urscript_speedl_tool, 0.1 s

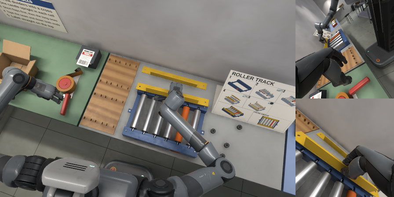R 129 1101 451, 0 100 0, 24 0 97, 0, tips 16 39 123, 24 54 125, 6 54 124, -13 42 57. L -487 1011 390, 0 100 1, -98 0 21, 43, tips 17 -17 124, 26 -76 125, 6 -76 125, -13 -40 66. Base. Camera 1221, -1 93 36, 100 1 0

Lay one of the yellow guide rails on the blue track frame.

speedl(in_tool([-0.018, -0.020, 0.005, 0.00, 0.00, 0.00]), a=5) # right
rq_move(255) # right
set_thumb([0.000, 0.000, 0.000]) # right
set_index([0.000, 0.000, 0.000]) # right
set_middle([0.000, 0.000, 0.000]) # right
set_ring([0.000, 0.000, 0.000]) # right
speedl(in_tool([0.000, 0.000, 0.000, 0.00, 0.00, 0.00]), a=5) # left
rq_move(141) # left
set_thumb([0.000, 0.000, 0.000]) # left
set_index([0.000, 0.000, 0.000]) # left
set_middle([0.000, 0.000, 0.000]) # left
set_ring([0.000, 0.000, 0.000]) # left
set_base([0.000, 0.000, 0.00])
